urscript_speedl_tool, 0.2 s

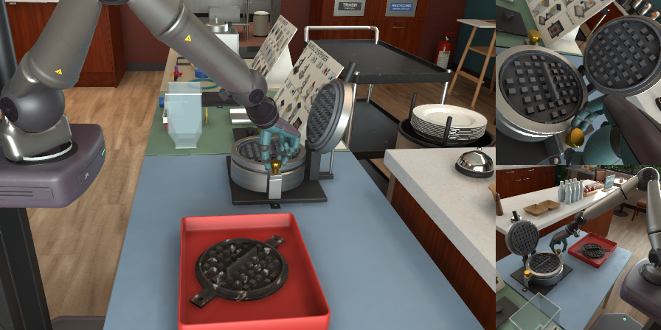R 76 472 993, -1 100 -1, 71 1 71, 33, tips 15 23 124, 24 71 126, 6 71 125, -10 40 66, -22 39 60. Base. Camera 581, 1 44 90, 100 -2 0

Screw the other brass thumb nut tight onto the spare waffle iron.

speedl(in_tool([-0.004, 0.001, -0.006, -0.03, 0.01, -1.94]), a=5)
rq_move(168)
set_thumb([0.000, 0.000, 0.000])
set_index([0.000, 0.000, 0.000])
set_middle([0.000, 0.000, 0.000])
set_ring([0.000, 0.000, 0.000])
set_little([0.000, 0.000, 0.000])
set_base([0.000, 0.000, 0.00])
